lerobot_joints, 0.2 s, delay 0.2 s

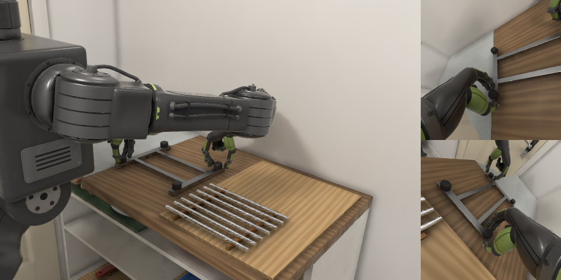R joints 80 20 -93 51 125 -72 -86, 552 -79 34, 0 1 -100, -30 95 1, 33, tips 15 23 124, 24 71 125, 7 71 125, -10 41 66, -21 40 59. L joints 74 42 -101 134 34 -100 116, 382 151 35, 0 -1 -100, -92 -38 0, 33, tips 15 -23 124, 24 -71 126, 6 -71 125, -10 -40 66, -22 -39 60. Torso joints 405. Base. Camera -285 -731 524, 72 59 -37, 65 -76 4
{"right_j1.pos": 79.8, "right_j2.pos": 20.2, "right_j3.pos": -93.1, "right_j4.pos": 51.3, "right_j5.pos": 124.7, "right_j6.pos": -72.5, "right_j7.pos": -85.9, "right_grip.pos": 34, "right_thumb_x.pos": 14.9, "right_thumb_y.pos": 22.9, "right_thumb_z.pos": 123.9, "right_index_x.pos": 24.1, "right_index_y.pos": 70.6, "right_index_z.pos": 125.0, "right_middle_x.pos": 6.6, "right_middle_y.pos": 70.5, "right_middle_z.pos": 125.4, "right_ring_x.pos": -9.7, "right_ring_y.pos": 40.7, "right_ring_z.pos": 65.5, "right_little_x.pos": -20.9, "right_little_y.pos": 39.6, "right_little_z.pos": 59.1, "left_j1.pos": 74.5, "left_j2.pos": 41.9, "left_j3.pos": -100.5, "left_j4.pos": 133.8, "left_j5.pos": 33.5, "left_j6.pos": -99.9, "left_j7.pos": 116.1, "left_grip.pos": 35, "left_thumb_x.pos": 15.2, "left_thumb_y.pos": -22.9, "left_thumb_z.pos": 124.2, "left_index_x.pos": 24.1, "left_index_y.pos": -71.2, "left_index_z.pos": 125.6, "left_middle_x.pos": 6.1, "left_middle_y.pos": -71.1, "left_middle_z.pos": 124.9, "left_ring_x.pos": -10.3, "left_ring_y.pos": -40.1, "left_ring_z.pos": 65.9, "left_little_x.pos": -21.6, "left_little_y.pos": -39.4, "left_little_z.pos": 59.6, "t1.pos": 404.6, "forward.pos": 0.0, "left.pos": 0.0, "turn_left.pos": 0.0}

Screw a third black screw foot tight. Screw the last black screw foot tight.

{"right_j1.pos": 79.7, "right_j2.pos": 18.9, "right_j3.pos": -93.0, "right_j4.pos": 48.9, "right_j5.pos": 124.7, "right_j6.pos": -74.9, "right_j7.pos": -88.6, "right_grip.pos": 35, "right_thumb_x.pos": 15.0, "right_thumb_y.pos": 23.6, "right_thumb_z.pos": 124.0, "right_index_x.pos": 24.1, "right_index_y.pos": 71.0, "right_index_z.pos": 125.0, "right_middle_x.pos": 6.6, "right_middle_y.pos": 70.5, "right_middle_z.pos": 125.5, "right_ring_x.pos": -9.7, "right_ring_y.pos": 40.6, "right_ring_z.pos": 65.1, "right_little_x.pos": -21.5, "right_little_y.pos": 39.5, "right_little_z.pos": 58.5, "left_j1.pos": 74.1, "left_j2.pos": 40.8, "left_j3.pos": -100.1, "left_j4.pos": 133.3, "left_j5.pos": 34.6, "left_j6.pos": -102.0, "left_j7.pos": 117.9, "left_grip.pos": 35, "left_thumb_x.pos": 15.1, "left_thumb_y.pos": -23.0, "left_thumb_z.pos": 124.2, "left_index_x.pos": 24.0, "left_index_y.pos": -71.8, "left_index_z.pos": 125.6, "left_middle_x.pos": 6.1, "left_middle_y.pos": -71.3, "left_middle_z.pos": 124.9, "left_ring_x.pos": -10.3, "left_ring_y.pos": -40.1, "left_ring_z.pos": 65.8, "left_little_x.pos": -20.9, "left_little_y.pos": -39.4, "left_little_z.pos": 59.1, "t1.pos": 404.6, "forward.pos": 0.1, "left.pos": 0.0, "turn_left.pos": 0.0}
